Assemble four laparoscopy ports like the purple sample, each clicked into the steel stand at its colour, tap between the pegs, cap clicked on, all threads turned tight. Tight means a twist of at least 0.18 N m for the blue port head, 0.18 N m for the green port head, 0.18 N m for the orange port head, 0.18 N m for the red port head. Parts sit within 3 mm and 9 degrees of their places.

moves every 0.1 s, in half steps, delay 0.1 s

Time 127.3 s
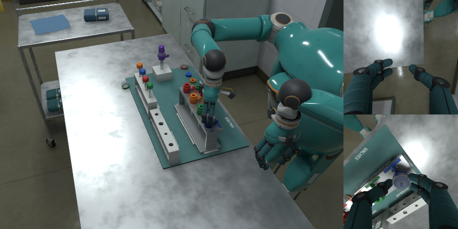C541 R536696478500600498470498405032t500475645i512524646m488525647e533648553 L573673403500600500599500513034t500526645i512475647m488475646e640631377

R500502500500530500500
R500502500500564500500
R500502500500590500500
R500502500500606500500
R502502501501614498500
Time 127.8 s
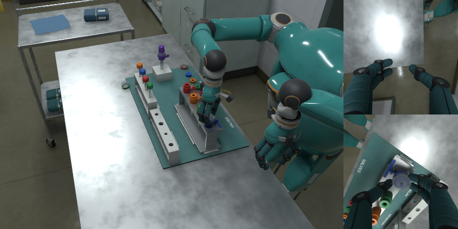C541 R536696478499600498428498431032t500475645i512524646m488525646e533648553 L573673404500600500599500513034t500526645i512475647m488475646e640631377

R500502500501614498500
R500502500501614498500
R500502500500614500500
R500502500500614500500
R500502500500614500500
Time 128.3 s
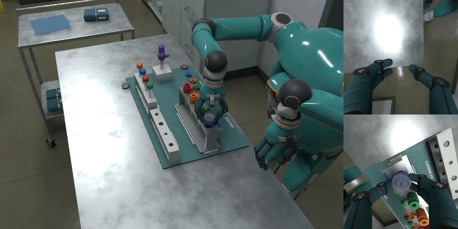C541 R536696477498600500404498528032t500475645i512524646m488525646e533647552 L573673403500600500599500513034t500526645i512475647m488475646e640631377

R500502500501614498500
R500502500501614498500
R500502500500614500500e501490498
R500502500500614500500
R500502500499614498500
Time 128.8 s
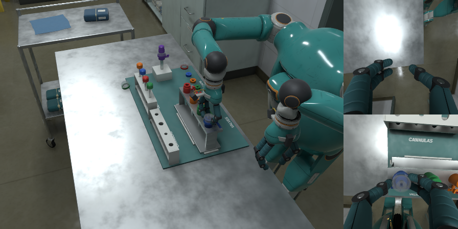C541 R536696477499600502477498597032t500475645i512523646m488524646e533645551 L573673404500600500599500513034t500526645i512475647m488475646e640631377

R500502500499614498500
R500502500500614500500
R500502500500614500500
R500502500501614498500
R500502500501614498500
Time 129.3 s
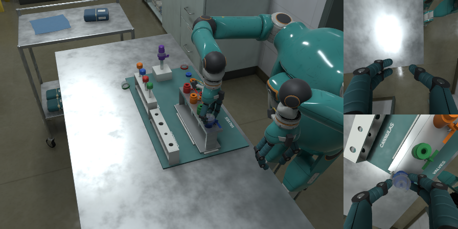C541 R535696477500600501574499568032t500475645i512523646m488524646e533644551 L573673404500600500599500513034t500526645i512475647m488475646e640631377

R500502500500614500500
R499502502500614500500
R499502502499614498500
R501502502499614498500
R502502501500616500500
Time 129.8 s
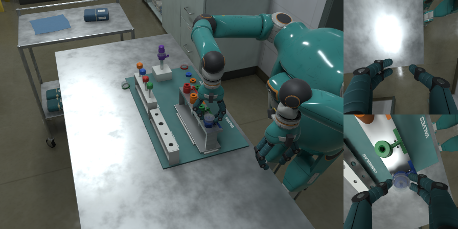C541 R535696478502600500595498470032t500475645i512523646m488524646e533642553 L573673404500600500599500513034t500526645i512475647m488475646e640631377

R502502501500612500500
R502502501501598498500
R500502500501578498500
R500502500500546500500
hold
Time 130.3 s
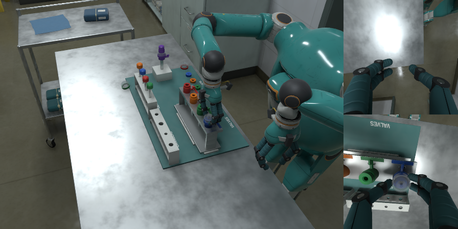C541 R536696478501600499538499408032t500475645i512523646m488524646e533641553 L573673404500600500599500513034t500526645i512475647m488475646e640631377

hold
hold
R500502500500496500500t500506499i500496499m500494499
R500502500500488500500t500501500i500499500m500499500
R500500500500464500500t500498500i500501500m500501500
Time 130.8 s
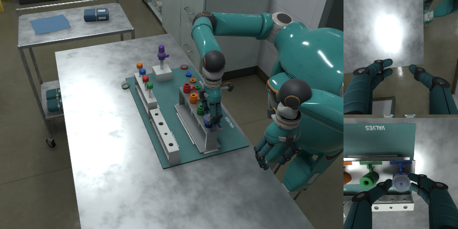C541 R536696478501600499539499408033t500475645i512524646m488525647e533641553 L573673404500600500599500513034t500526645i512475647m488475646e640631377

R498502499500436500500t500497500i500502500m500503500
R498502499500408500500t500496500i500504500m500504500
R498500499499392502500
R501498498499384502500i500503500
R501498498499384502500
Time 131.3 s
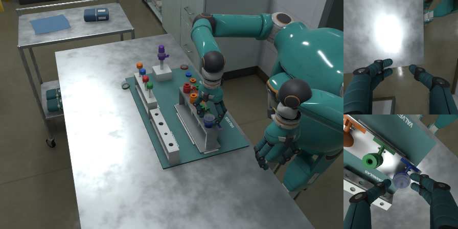C541 R535696478501600500594499467042t500470645i512529646m488529647e533643553 L573673404500600500599500513034t500526645i512475647m488475646e640631377

R501500498499384502500t500499500m500501500
R501500498499384502500i500501500
R501500498499384502500
R501500498499384502500
R501500498499384502500
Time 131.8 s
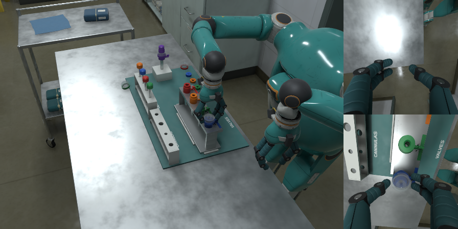C541 R535696477500600500574500567044t500469645i512530646m488530647e533644552 L573673404500600500599500513034t500526645i512475647m488475646e640631377

R502500501499384502500
R502500501502384501500
R502500501502384501500
R501500498500384500500
R500500500498382501500
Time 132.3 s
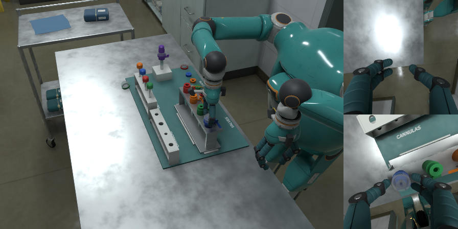C541 R536696477500600500477500597044t500469645i512530646m488530647e533646551 L573673404500600500599500513034t500526645i512475647m488475646e640631377

R502500501499384502500
R501500502499384502500
R502500501500384500500
R499500502500384500500
R499500502500384500500
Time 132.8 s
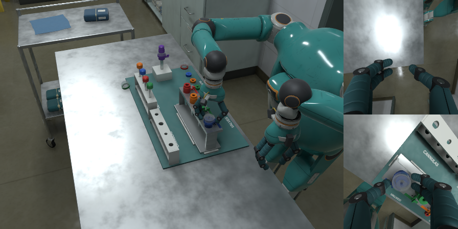C541 R536696477500600500403500525044t500469645i512530646m488530647e533647552 L573673404500600500599500513034t500526645i512475647m488475646e640631377

R499500502499384502500
R500500500499384502500
R499500502502384501500
R499502502502384501500
R500502500500386500500
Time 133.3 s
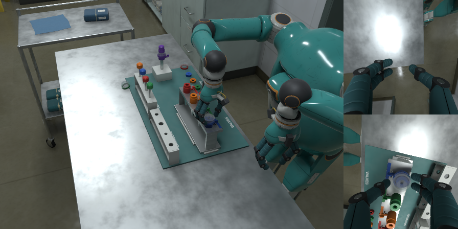C541 R536696478500600500431500427044t500469645i512530647m488530647e533648552 L573673404500600500599500513034t500526645i512475647m488475646e640631377

R498500499499400502500
R498500499499420502500t500503500i500496500m500496500
R500500500500450500500t500511500i500489500m500489500
R500500500500484500500t500503500i500498500m500497500
R500500500500526500500t500501500i500498500m500499500
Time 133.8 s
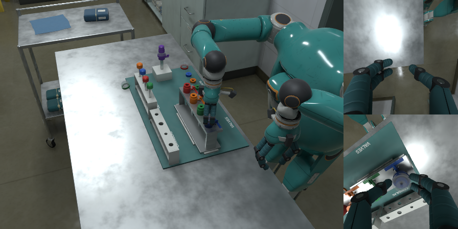C541 R536696478500600500484500401034t500474645i512525647m488525647e533649552 L573673404500600500599500513034t500526645i512475647m488475646e640631377

R500500500500562500500t500503499i500497499m500496499
R500500500501590498500t500508498i500493498m500492498
R500500500501608498500t500511497i500491498m500491498
R502500501500616500500t500508498i500493498m500493498
R502500501500618500500t500509498i500493498m500493498
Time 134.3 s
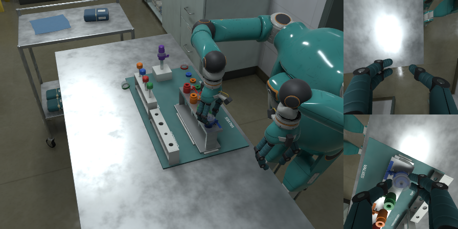C541 R536696478500600500417500445032t500475645i512524646m488524647e533648552 L573673404500600500599500513034t500526645i512475647m488475646e640631377

R500500500500618500500t500510497i500492498m500492498
R500500500500618500500t500511497i500491498m500491498
R500500500500618500500m500490497e502490501
R500500500499618498500
R500500500499618498500
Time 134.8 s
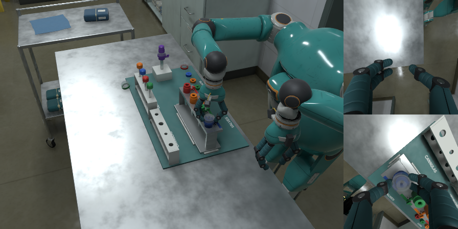C541 R536696477500600500412500548032t500475645i512524646m488524647e533646552 L573673403500600500599500513034t500526645i512475647m488475646e640631377

R500500500501618498500
R500500500500618500500
R500500500500618500500
R500500500501618498500
R500500500501618498500
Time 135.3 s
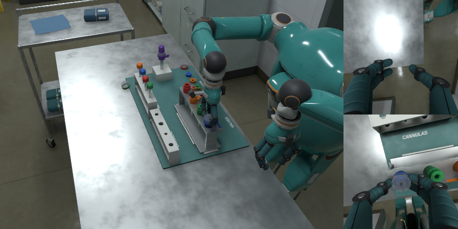C541 R536696477500600500502500600032t500475645i512524646m488524646e533645552 L573673404500600500599500513034t500526645i512475647m488475646e640631377

R500500500500618500500
R500500500500618500500
R500500500501618498500
R500500500501618498500
R499500502500618500500
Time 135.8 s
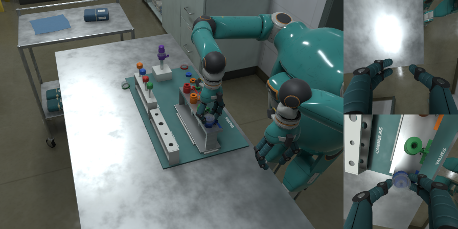C541 R535697477500600501589500545032t500475645i512524646m488524646e533644552 L573673404500600500599500513034t500526645i512475647m488475646e640631377

R499500502500618500500
R499500502500618500500
R499500502500618500500e501486504
R501500502500618500500
R502500501499614498500
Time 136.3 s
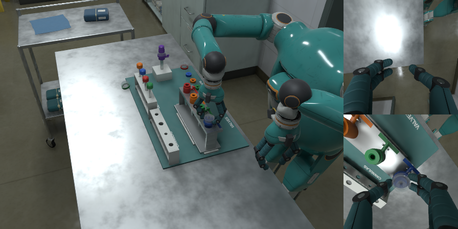C541 R535697478500600501581501441032t500475645i512524646m488524646e534641552 L573673404500600500599500513034t500526645i512475647m488475646e640631377

R502500501499600498500
R502500501500580500500
R500500500500548500500
hold
hold
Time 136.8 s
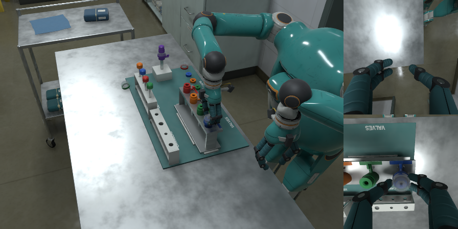C541 R536697478500600500534500406032t500475645i512524646m488524646e534640553 L573673404500600500599500513034t500526645i512475647m488475646e640631377

hold
R500500500500496500500t500506498i500496499m500496499
R500500500500490500500t500499500i500499500m500499500
R500500500500466500500t500498500i500501500m500501500
R500500500500436500500t500497500i500503500m500503500
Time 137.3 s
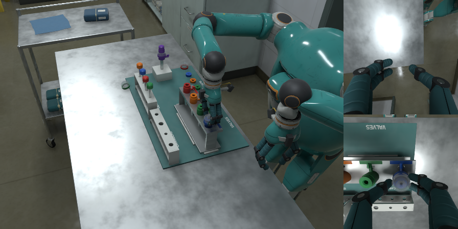C541 R536697478500600500545500411034t500473645i512525647m488525647e534641553 L573673404500600500599500513034t500526645i512475647m488475646e640631377

R500500500500410500500t500497500i500504500m500504500
R498500499499392502500t500496500i500505500m500505500
R498500499499386502500
R501500498499384502500
R501500498500384500500
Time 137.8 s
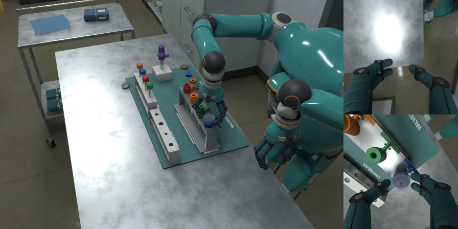C541 R535697478500600500599500486044t500469645i512530647m488530647e533643552 L573673404500600500599500513034t500526645i512475647m488475646e640631377

R500500500500384500500
R500500500499384502500
R501500498499382502500
R501500498499384502500
R501500498499384502500
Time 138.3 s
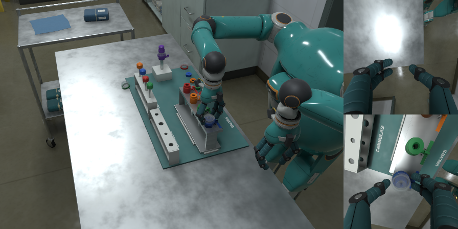C541 R535697477500600500560500580045t500469645i512530647m488530647e533645552 L573673404500600500599500513034t500526645i512475647m488475646e640631377

R502500501499384502500
R502500501502384501500
R502500501502384501500
R502500499500384500500
R502500501499384502500
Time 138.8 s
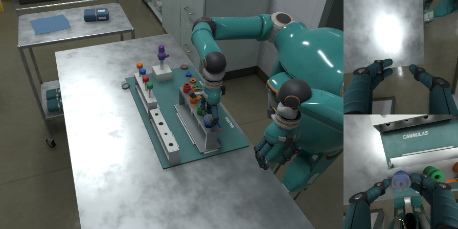C541 R536697477500600500458500591045t500469645i512530647m488530647e533646552 L573673404500600500599500513034t500526645i512475647m488475646e640631377

R501500502499384502500
R499500502500384500500
R500500500500384500500
R500500500500384500500
R499500502500384500500
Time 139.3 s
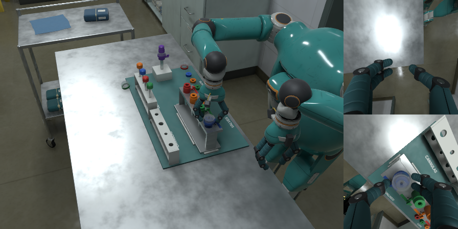C541 R536697477500600500400500506045t500469645i512530647m488530647e533647552 L573673404500600500599500513034t500526645i512475647m488475646e640631377

R499500502500384500500
R499500502499384502500
R499500502499384502500
R499500502500386500500
R498500499500400500500
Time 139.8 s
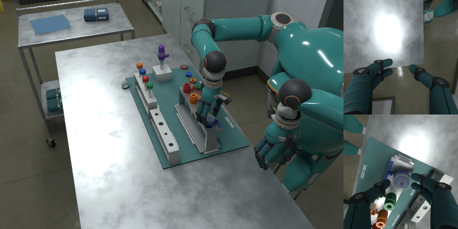C541 R536697478500600500447500415045t500469645i512530647m488530647e533648552 L573673404500600500599500513034t500526645i512475647m488475646e640631377

R498500499500420500500t500504500i500495500m500495500
R500500500500452500500t500511500i500488500m500488500
Rt500504499i500497499m500497499
R500500500500524500500t500502500i500499500m500499500
R500500500500562500500t500504499i500496499m500496499
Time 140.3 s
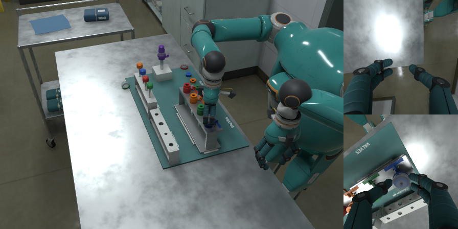C541 R536697478501600500476500403036t500474645i512526647m488526647e533649552 L573673404500600500599500513034t500526645i512475647m488475646e640631377

R502500501500592500500t500509498i500492498m500492498
R502500501500608500500t500512496i500489497m500488497
R500500500500614500500
R501500498501616498500
R501500498501618498500t500511497
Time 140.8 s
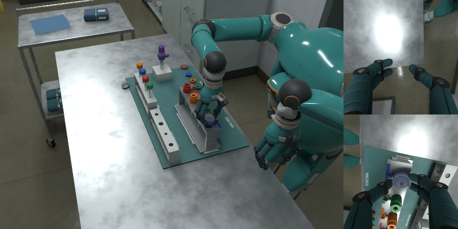C541 R536697478500600500406500465031t500476645i512524646m488524647e533648552 L573673404500600500599500513034t500526645i512475647m488475646e640631377

R500500500500618500500
R500500500500618500500
R500500500501618498500
R500500500501618498500
R500500500500618500500
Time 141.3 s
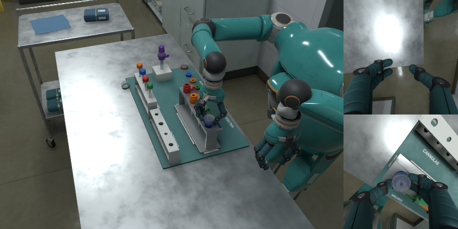C541 R536697477500600500425500567031t500475645i512523646m488524646e533647552 L573673403500600500599500513034t500526645i512475647m488475646e640631377

R500500500500618500500
R500500500500618500500
R500500500498618499500e499488502
R500500500498618499500
R500500500501616498500
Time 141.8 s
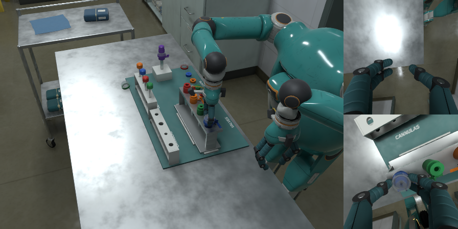C541 R536697477499600500524500597031t500475645i512523646m488524646e533645552 L573673404500600500599500513034t500526645i512475647m488475646e640631377

R500500500501616498500
R500500500500618500500
R499500502500618500500
R499500502501618498500
R499500502501618498500
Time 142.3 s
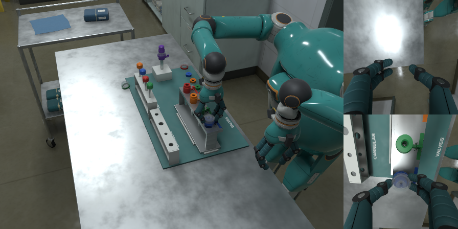C541 R535697477500600501597500524031t500475645i512523646m488524646e533644552 L573673404500600500599500513034t500526645i512475647m488475646e640631377

R499500502500618500500
R499500502500618500500
R499500502500618500500
R501500502500614500500
R501500502498600499500
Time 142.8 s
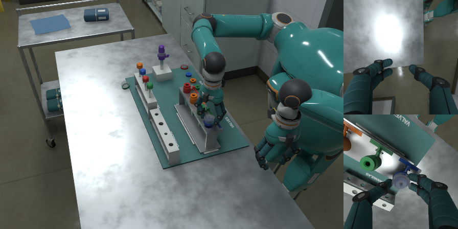C541 R535697478500600500567500426031t500475645i512523646m488524646e533642552 L573673403500600500599500513034t500526645i512475647m488475646e640631377

R501500502499580498500
R500500500501546498500
R500500500500518500500
hold
R500500500500500500500
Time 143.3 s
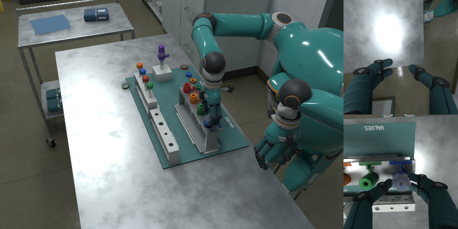C541 R535697478500600500534500406031t500475645i512523646m488524647e533641553 L573673404500600500599500513034t500526645i512475647m488475646e640631377

Rt500509497i500494499m500493498
R500500500500496500500t500503499i500498499m500498499
R500500500500490500500t500499500i500501500m500501500
R500500500500466500500t500498500i500502500m500502500
R500500500500438500500t500497500i500503500m500503500
R500500500500412500500t500496500i500504500m500504500
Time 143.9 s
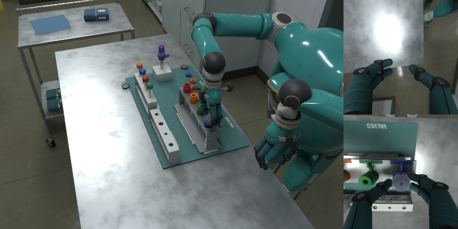C541 R535697478500600500550500414036t500473645i512526647m488526647e533642553 L573673404500600500599500513034t500526645i512475647m488475646e640631377

R500500500500394500500t500495500i500504500m500504500
R499500498499386502500t500497500
R499500498499386502500
R500500500499388502500
R500500500500388500500
